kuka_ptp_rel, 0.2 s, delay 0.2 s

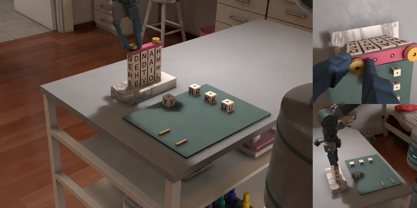R joints -11 61 57 -11 67 -146, 720 77 185, -5 -18 -98, -30 -93 19, 24. Torso joints 220. Base. Camera -387 827 679, 70 -53 -47, -59 -81 2

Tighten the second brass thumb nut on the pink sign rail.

PTP_REL {A1 1.08, A2 1.78, A3 -3.73, A4 4.27, A5 4.23, A6 20.77}
GRIP(14.1)
